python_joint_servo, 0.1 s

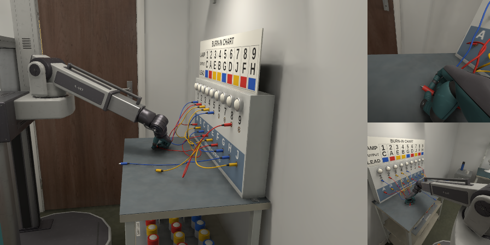R joints 27 67 125 43 -81 -75, 558 -105 -6, -30 31 -90, 72 70 0, 0, tips 20 37 102, 19 58 102, 7 33 78, -8 29 71, -17 31 62. Torso joints 700. Base. Camera 330 -1456 469, 26 94 -23, 96 -26 2
arm.servo_j([0.470, 1.177, 0.125, 0.758, -1.411, -1.309])
arm.gripper.move(0.000)
arm.move_thumb(0.020, 0.037, 0.102)
arm.move_index(0.019, 0.058, 0.102)
arm.move_middle(0.007, 0.033, 0.078)
arm.move_ring(-0.008, 0.029, 0.071)
arm.move_little(-0.017, 0.031, 0.062)
torso.move(0.700)
base.move(0.000, 0.000, 0.000)

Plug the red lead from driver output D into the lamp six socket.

arm.servo_j([0.468, 1.170, 0.127, 0.761, -1.405, -1.314])
arm.move_thumb(0.018, 0.037, 0.104)
arm.move_index(0.019, 0.058, 0.104)
arm.move_middle(0.007, 0.033, 0.075)
arm.move_ring(-0.008, 0.029, 0.068)
arm.move_little(-0.016, 0.031, 0.061)
